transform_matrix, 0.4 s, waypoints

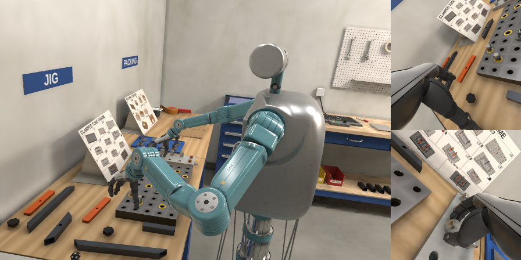R 622 -386 46, 0 0 -100, 98 18 0, 34, tips 15 22 124, 24 71 126, 7 71 125. L 462 300 168, 0 0 -100, -94 34 0, 96, tips 15 12 123, 21 -106 124, 4 -106 125. Base. Camera 11 1108 733, 25 -92 -30, -95 -29 10
right matrix: -0.178 0.984 -0.001 0.622 0.984 0.178 0.002 -0.386 0.002 -0.001 -1.000 0.046; gripper: 0.034; thumb: 0.015 0.022 0.124; index: 0.024 0.071 0.126; middle: 0.007 0.071 0.125
left matrix: -0.340 -0.940 0.003 0.462 -0.940 0.340 0.000 0.300 -0.001 -0.003 -1.000 0.168; gripper: 0.096; thumb: 0.015 0.012 0.123; index: 0.021 -0.106 0.124; middle: 0.004 -0.106 0.125
base: 0.000 0.000 0.000

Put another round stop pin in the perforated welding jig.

right matrix: -0.177 0.984 -0.001 0.622 0.984 0.177 0.001 -0.386 0.001 -0.001 -1.000 0.046; gripper: 0.020; thumb: 0.015 0.030 0.124; index: 0.024 0.064 0.125; middle: 0.007 0.064 0.125
left matrix: -0.340 -0.940 0.003 0.462 -0.940 0.340 0.000 0.300 -0.001 -0.002 -1.000 0.168
